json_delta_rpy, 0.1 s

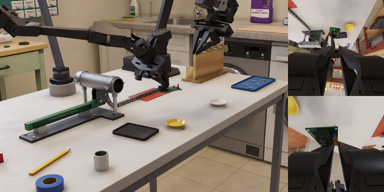R 459 76 103, 18 64 -75, -96 26 0, 7. L 502 173 196, -11 -75 -66, 99 -15 -1, 11. Camera 1240 -815 422, -67 68 -29, 72 70 -3

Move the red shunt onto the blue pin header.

{"right": {"position": {"x": -3.5, "y": -5.0, "z": 11.5}, "grip": 0.04}, "left": {"position": {"x": -0.6, "y": -8.1, "z": 0.1}, "rotation": {"roll": -0.2, "pitch": 0.0, "yaw": -1.5}}}
